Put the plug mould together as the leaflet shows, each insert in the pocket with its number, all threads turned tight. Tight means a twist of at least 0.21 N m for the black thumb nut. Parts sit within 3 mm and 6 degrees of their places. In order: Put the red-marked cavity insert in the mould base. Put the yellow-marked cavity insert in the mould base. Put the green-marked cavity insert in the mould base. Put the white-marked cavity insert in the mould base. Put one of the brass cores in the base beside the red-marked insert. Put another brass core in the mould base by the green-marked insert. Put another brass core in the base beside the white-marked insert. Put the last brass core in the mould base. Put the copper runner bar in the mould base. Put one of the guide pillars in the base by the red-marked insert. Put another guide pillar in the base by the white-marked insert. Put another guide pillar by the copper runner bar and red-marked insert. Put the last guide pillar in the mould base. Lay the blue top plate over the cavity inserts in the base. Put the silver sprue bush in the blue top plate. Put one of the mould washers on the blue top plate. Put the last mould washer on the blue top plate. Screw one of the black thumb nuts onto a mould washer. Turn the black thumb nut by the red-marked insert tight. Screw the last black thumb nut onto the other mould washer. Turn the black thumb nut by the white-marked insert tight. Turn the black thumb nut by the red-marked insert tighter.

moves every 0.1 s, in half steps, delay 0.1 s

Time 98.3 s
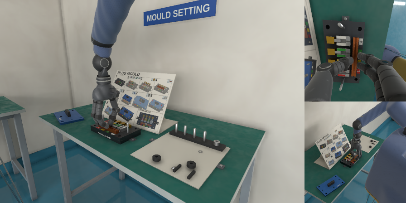C515 R450574436501600501435501424009t500483677i515516678m485516678e493443348

R507468499t500493501e497478489
R531454501499500502500t500496500e495466479
R561450501497500501500t500500499
R592458502496500500500
R611472501495500502500t500501500
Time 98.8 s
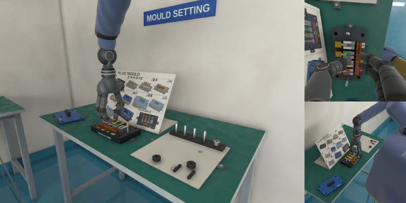C515 R460564436500600500435500424018t500478677i515519678m485519678e492435343

R623480503e496488482
R622488502496500500500e498490492
R620496501e499498506
R622500502496500498500
R622504502496500498500
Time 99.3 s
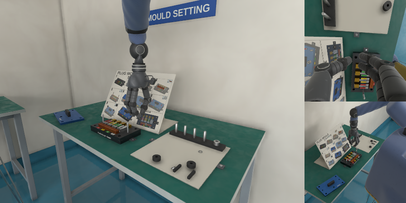C515 R489561436498600496435496424018t500479677i515519678m485520678e492433341

R617508502495500497500
R608510502495500497500
R592512502e501514539
R566514500e501512532
R536512501499500497500
